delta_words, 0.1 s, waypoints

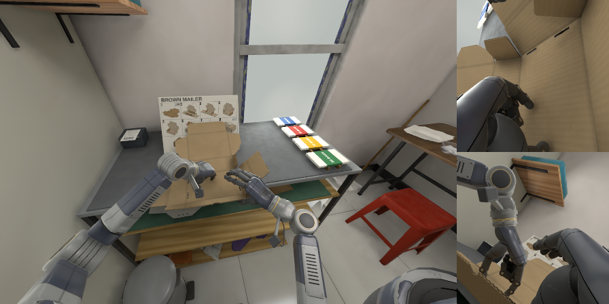R 21 448 354, -70 50 51, -40 -87 30, 96, tips 16 -16 122, 21 104 125, 4 106 126, -12 107 122, -28 103 103. L -103 510 438, -18 96 23, -76 1 -65, 31, tips 14 -19 123, 15 -86 126, 6 -44 74, -10 -40 66, -21 -39 60. Base. Camera 1353, 0 61 79, 100 0 0

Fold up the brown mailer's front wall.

R left 5 up 7 away 22 tipnear 8 cw 7 tipright 9 close 7t497506502i500501500m500499500r500500500l499502499 L left 2 down 14 tipnear 1 open 4t504506501i501502501m500501500r500500500l500499500 B500500500
